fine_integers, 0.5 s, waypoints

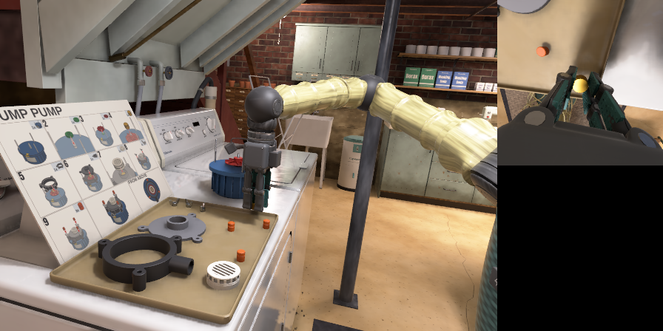R 581 -321 59, 0 0 -100, -28 -96 0, 22. Camera 539 472 342, 8 -97 -24, -99 -10 7
58114,-32109,5888,-31090,4488,9,2216

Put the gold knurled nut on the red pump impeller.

61961,-43897,18659,-30944,5523,-107,1045
